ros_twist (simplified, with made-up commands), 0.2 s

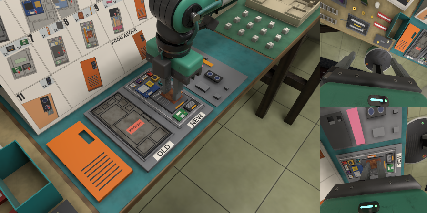R 483 -241 34, 0 0 -100, -97 24 0, 20. L 499 183 234, 0 0 -100, 0 -100 0, 110. Camera 306 128 467, 31 -56 -77, -87 -49 1

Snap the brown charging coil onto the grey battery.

right_twist: {linear: {x: 0.002, y: 0.000, z: 0.045}, angular: {x: 0.00, y: 0.00, z: 0.00}}
right_gripper: {position: 0.020}
left_twist: {linear: {x: 0.000, y: 0.000, z: 0.000}, angular: {x: 0.00, y: 0.00, z: 0.00}}
left_gripper: {position: 0.110}
